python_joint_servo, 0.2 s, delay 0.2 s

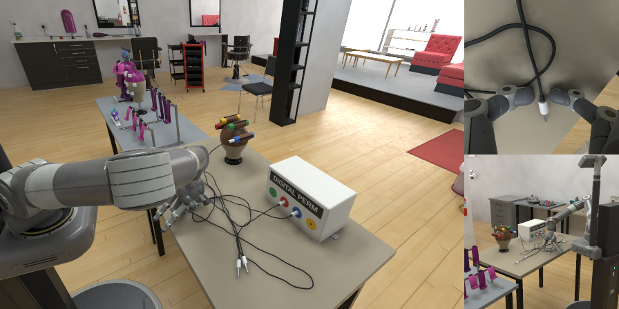R joints 48 67 70 124 -86 66 -158, 457 114 4, -12 16 -98, -91 -40 5, 17, tips 0 -21 157, 30 125 157, 0 20 160, -30 125 157. Torso joints 710. Camera 346 -621 724, 32 79 -52, 93 -36 3
arm.servo_j([0.835, 1.167, 1.229, 2.158, -1.503, 1.148, -2.763])
arm.gripper.move(0.017)
arm.move_thumb(0.000, -0.021, 0.157)
arm.move_index(0.030, 0.125, 0.157)
arm.move_middle(0.000, 0.020, 0.160)
arm.move_ring(-0.030, 0.125, 0.157)
torso.move(0.710)

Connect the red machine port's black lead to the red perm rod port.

arm.servo_j([0.833, 1.170, 1.224, 2.155, -1.501, 1.151, -2.767])
arm.gripper.move(0.005)
arm.move_thumb(0.000, -0.016, 0.158)
arm.move_middle(0.000, 0.011, 0.160)
arm.move_ring(-0.030, 0.124, 0.157)
